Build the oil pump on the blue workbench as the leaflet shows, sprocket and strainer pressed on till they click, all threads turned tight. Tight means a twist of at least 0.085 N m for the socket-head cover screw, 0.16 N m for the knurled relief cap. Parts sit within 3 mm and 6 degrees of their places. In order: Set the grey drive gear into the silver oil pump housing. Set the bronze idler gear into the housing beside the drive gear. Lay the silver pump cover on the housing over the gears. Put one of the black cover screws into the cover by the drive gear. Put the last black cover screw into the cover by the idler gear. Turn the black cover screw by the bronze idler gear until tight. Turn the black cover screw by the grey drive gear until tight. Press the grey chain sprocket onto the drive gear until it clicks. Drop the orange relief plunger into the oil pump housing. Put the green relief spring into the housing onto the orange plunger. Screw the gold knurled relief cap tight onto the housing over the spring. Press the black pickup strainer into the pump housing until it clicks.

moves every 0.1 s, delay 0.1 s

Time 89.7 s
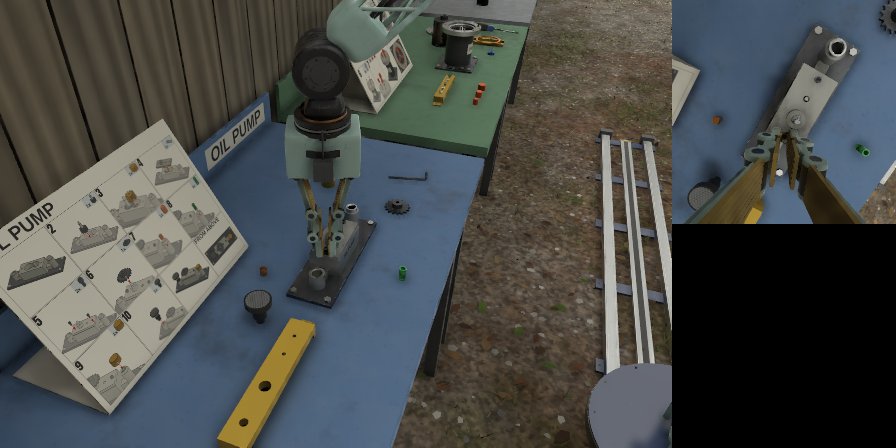C537 R494656446500600500600500501008e587499447

R500500500500503500500
R500500500500517500500
R499500500500532500500
R499500500500539500500
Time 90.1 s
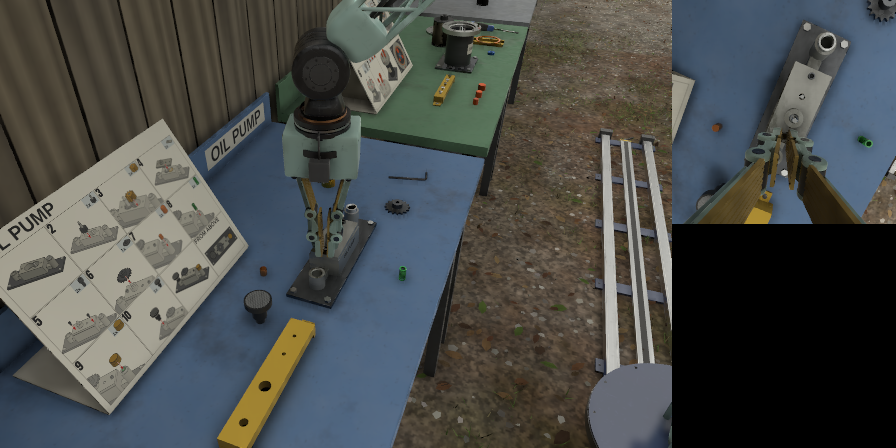C537 R493656446500600500598500483008e587499447

R499500501500540500500
R499500501500539500500
R500500501500527500500
R500500500500510500510
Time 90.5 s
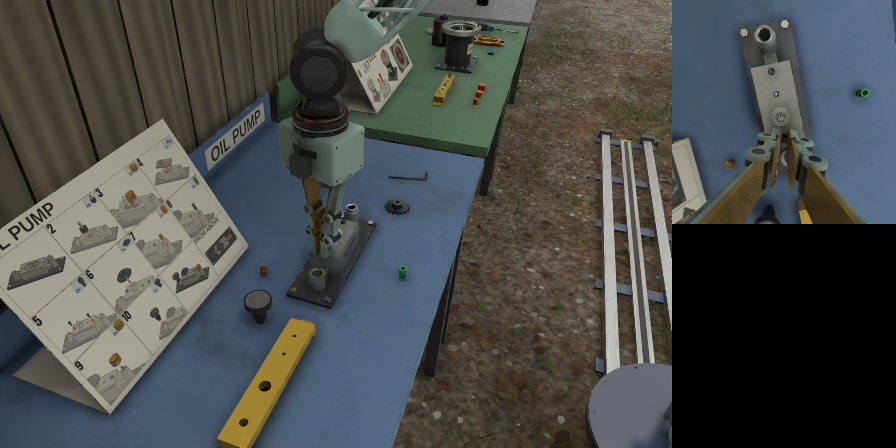C537 R493656447500600500573500431008e586499447

R500500500500501499504
hold
R501500500500499500500
hold
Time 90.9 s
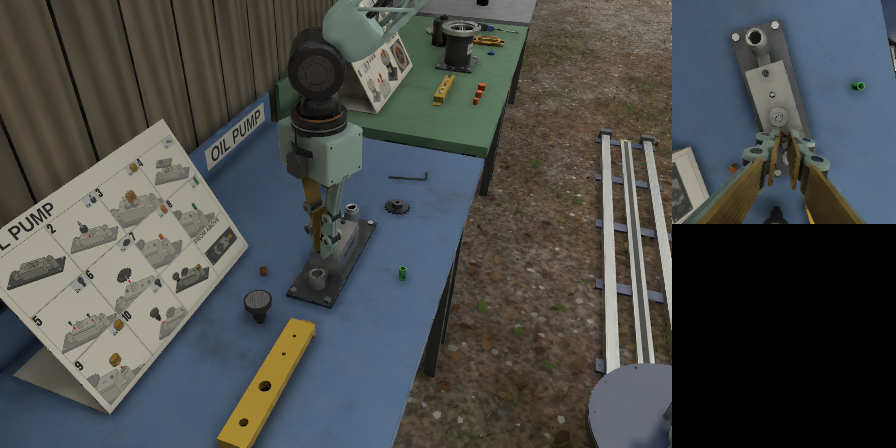C537 R493656447501600500570499429012e586500447

hold
hold
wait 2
R499500500500494500500
R500500500500488500500
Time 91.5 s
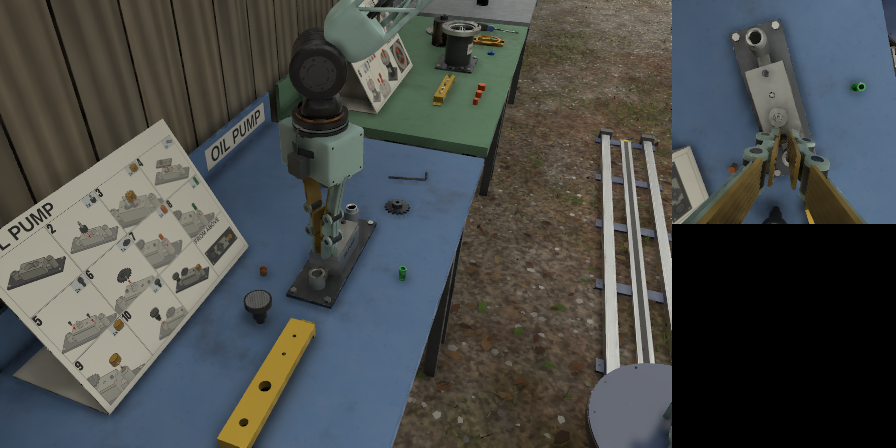C537 R493656447500600500570500429012e586499447

R500500499500481500500
R500499499500476501500
R500499500500479501500
R501500500500485500500
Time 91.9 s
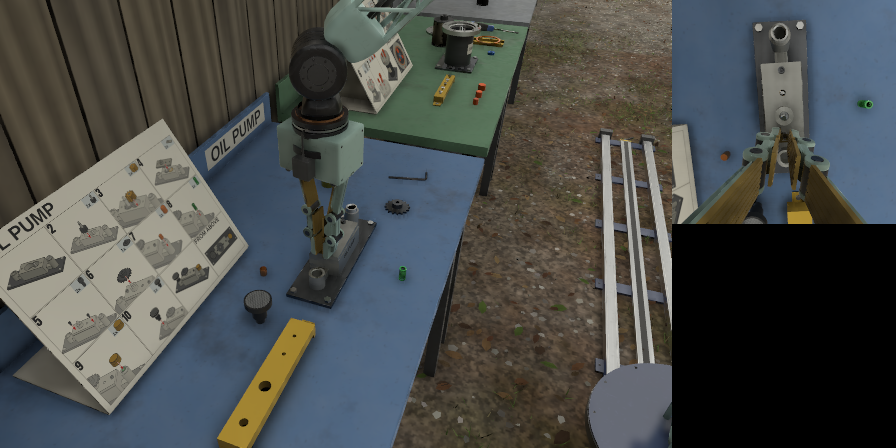C537 R493656446500600500587500451012e586499447

R503500499500492500500
R505500498500498500500
R506499501
R504500505
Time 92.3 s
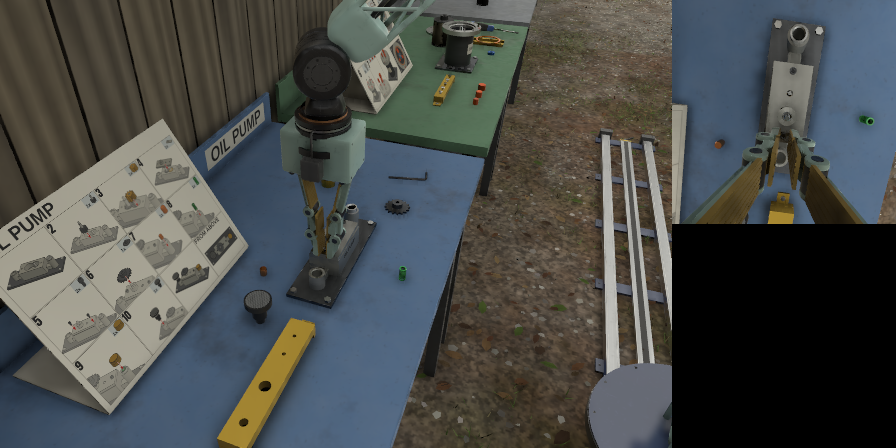C537 R494656446499600500593501464013e587498446

R499501507
R492501504
R490500496
R492500489
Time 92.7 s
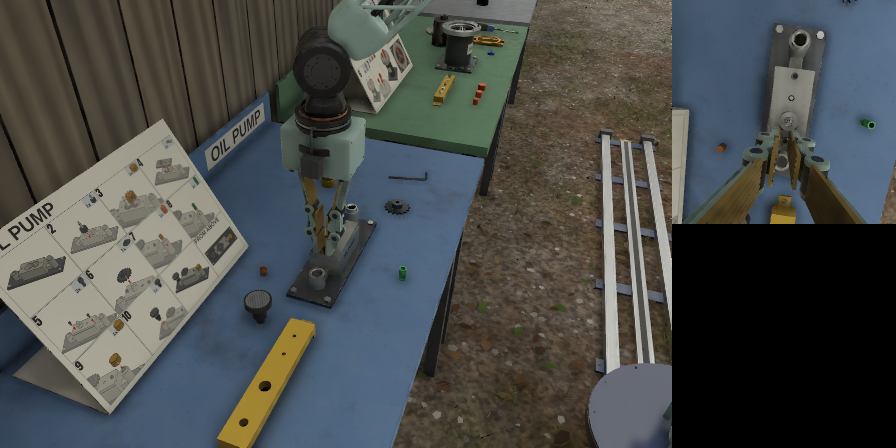C537 R493656448500600500593500464013e587499448

R498501489
R505501494
R509500504
R507500511
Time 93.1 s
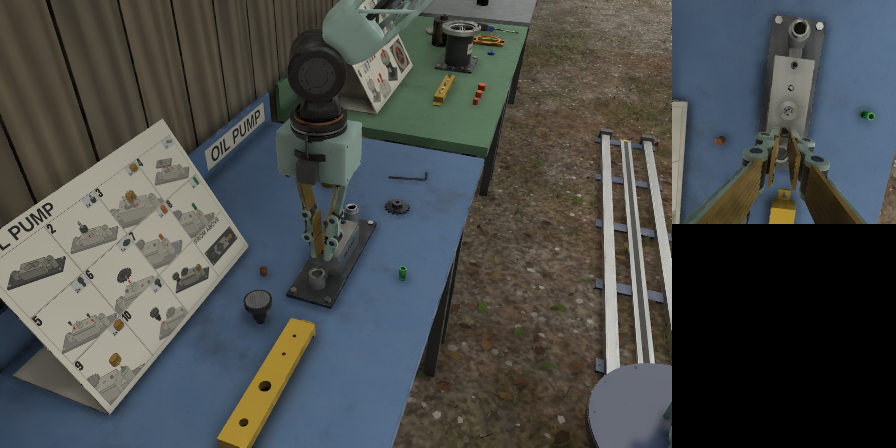C537 R493656444500600500593500463013e586499445

R501500511
R494500506
R490500497
R491500490
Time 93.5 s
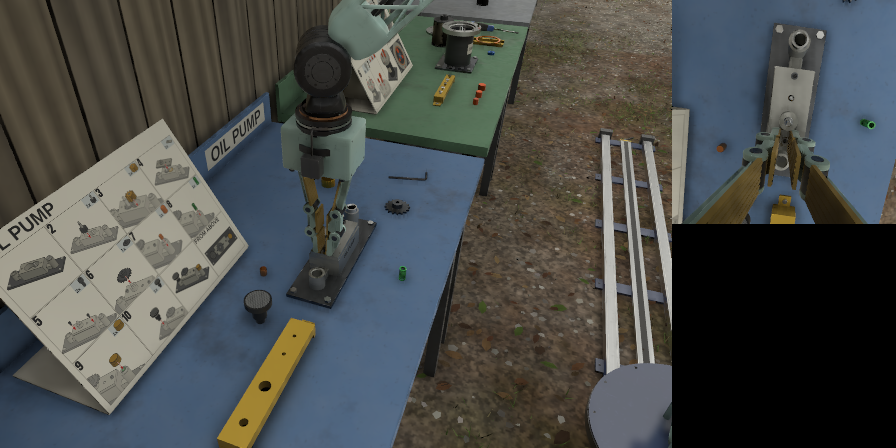C537 R493656448500600500593500464013e587499448

R497500489
R505500494
R509500503
R507500511
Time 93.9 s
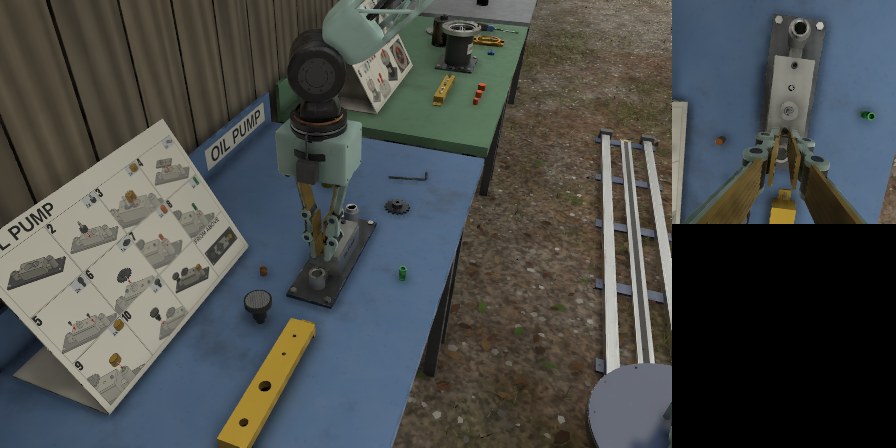C537 R493656444500600500593500463013e586499445

R501500511
R494500506
R490500497
R492501490
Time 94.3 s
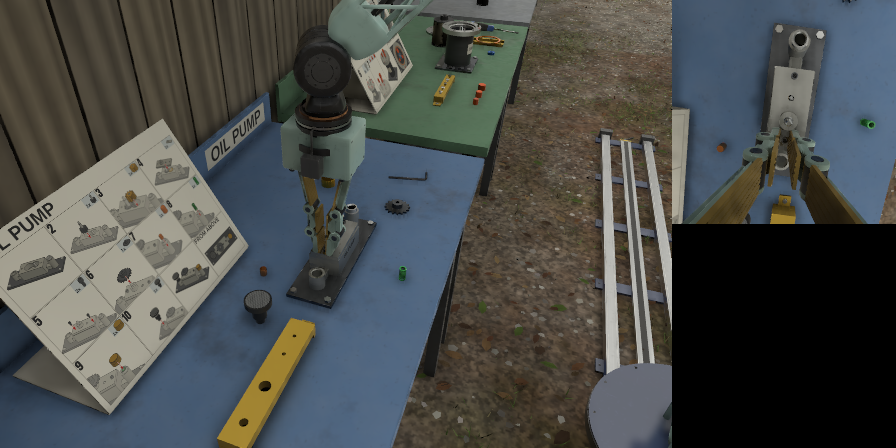C537 R493656448500600500593500464013e587499448

R498500490
R505500494
R509500503
R507500510
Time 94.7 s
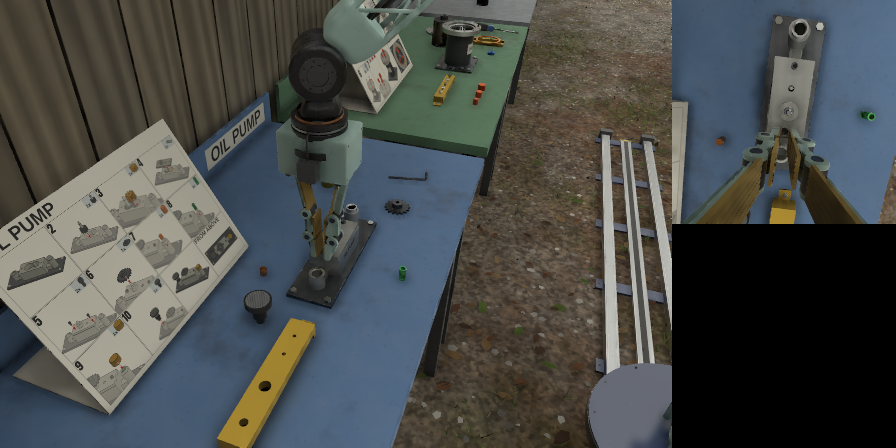C537 R493656445500600500593500463012e587499446

R501500511
R494500506
R490500497
R491500490
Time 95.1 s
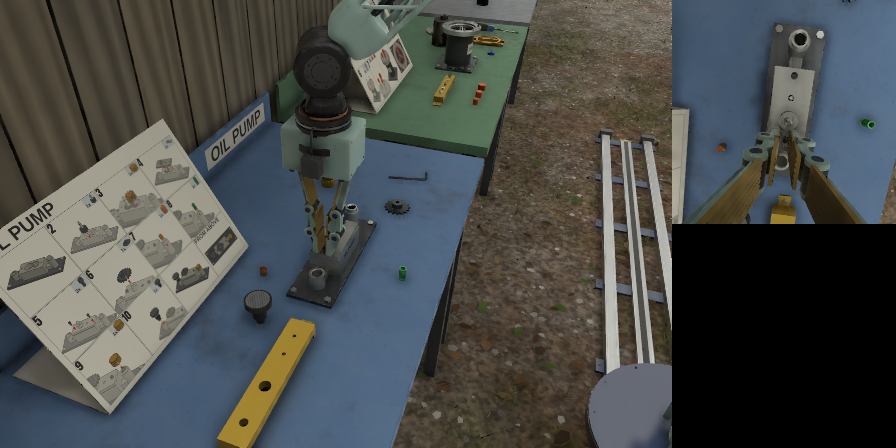C537 R493656448500600500593500463013e587499448

R497500490
R504500493
R508500500
R505500505
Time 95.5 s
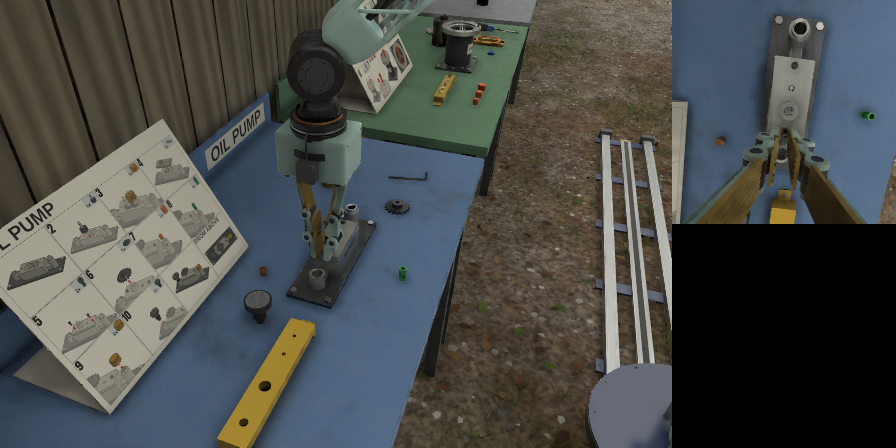C537 R493656444500600500593500463013e586499445

R502500506
R499500504500497499500
R499500501500483499500
R500500500500468499500
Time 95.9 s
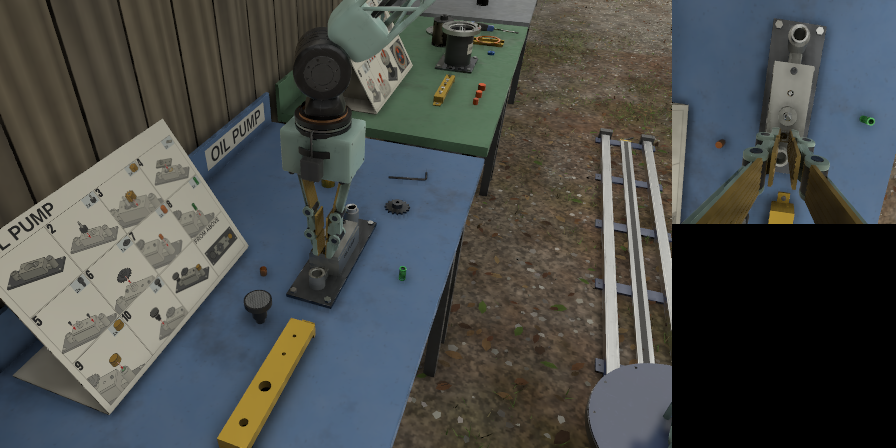C537 R493656446499600500594501465012e587499447

R501500500500471500500
R501500500500486500500
hold
R500500500500500500500
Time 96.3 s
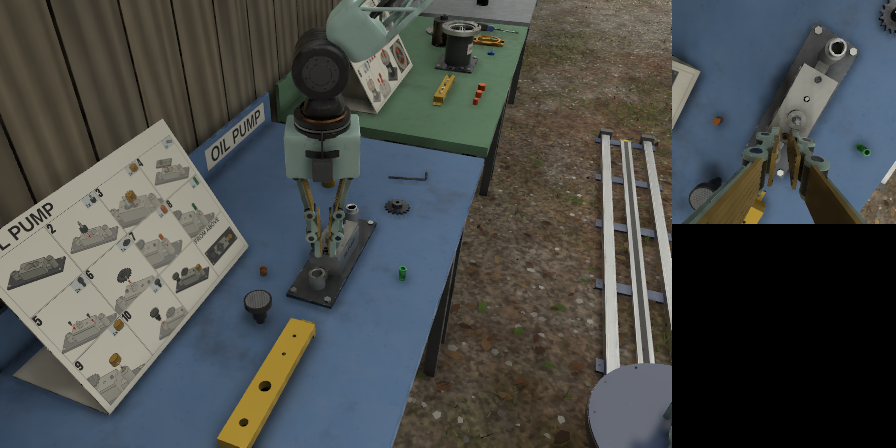C537 R494656446500600500600500501012e587499447

hold
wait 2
R500500500500500500488
hold
hold
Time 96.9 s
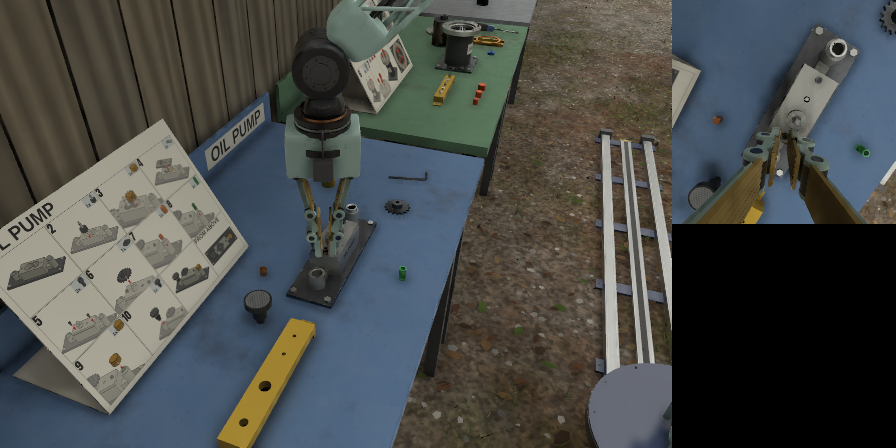C537 R494656446500600500600500501008e587499447

hold
hold
hold
R499500500500509500500
